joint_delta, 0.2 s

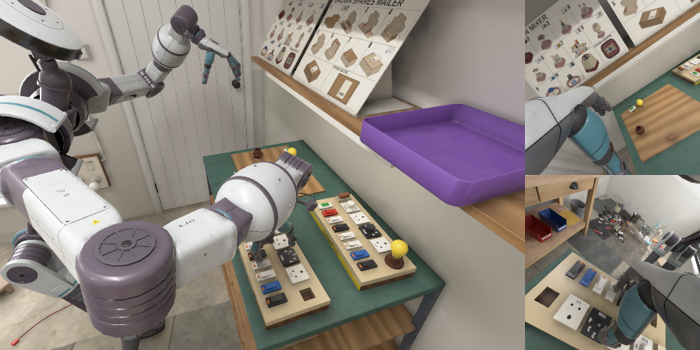R joints 109 61 -96 103 100 -98 -139, 619 -367 92, 27 0 -96, -96 -3 -27, 54, tips 21 9 153, 22 112 155, 9 54 93. L joints 87 62 -28 123 70 -105 44, 611 330 411, 0 0 -100, -100 0 0, 119, tips 22 14 152, 30 -130 154, 6 -130 154. Torso joints 481. Base. Camera 431 -898 727, 23 80 -55, 96 -29 -2

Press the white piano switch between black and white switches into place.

R515479500504526504565502t500500500i499503499m500500500 L500501501498500501498500 B500500500
